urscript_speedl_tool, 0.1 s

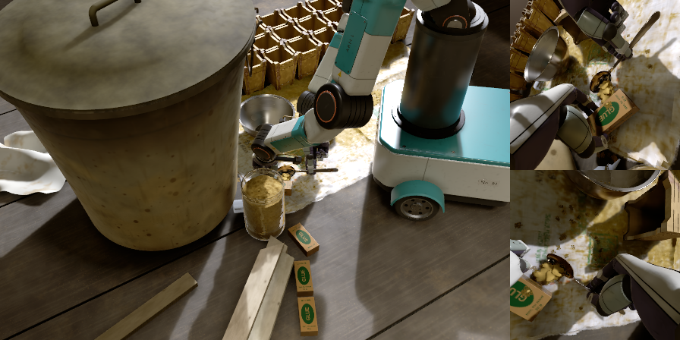R 117 1176 1109, 0 75 -66, 12 65 75, 0, tips 15 41 121, 24 53 121, 6 55 123, -8 29 64, -17 31 56. L -16 1179 1059, -16 95 -28, -9 -30 -95, 36, tips 15 -19 122, 24 -71 123, 6 -71 122, -8 -28 65, -16 -31 57. Camera 1204, -3 72 69, 100 4 0

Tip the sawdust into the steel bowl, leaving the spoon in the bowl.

speedl(in_tool([0.028, -0.042, 0.040, 0.15, -0.09, -0.17]), a=5) # right
rq_move(255) # right
set_thumb([0.000, 0.000, 0.000]) # right
set_index([0.000, 0.000, 0.000]) # right
set_middle([0.000, 0.000, 0.000]) # right
set_ring([0.000, 0.000, 0.000]) # right
set_little([0.000, 0.000, 0.000]) # right
speedl(in_tool([-0.003, -0.036, -0.012, 0.23, -0.02, 0.03]), a=5) # left
rq_move(195) # left
set_thumb([0.000, 0.000, 0.000]) # left
set_index([0.000, 0.000, 0.000]) # left
set_middle([0.000, 0.000, 0.000]) # left
set_ring([0.000, 0.000, 0.000]) # left
set_little([0.000, 0.000, 0.000]) # left
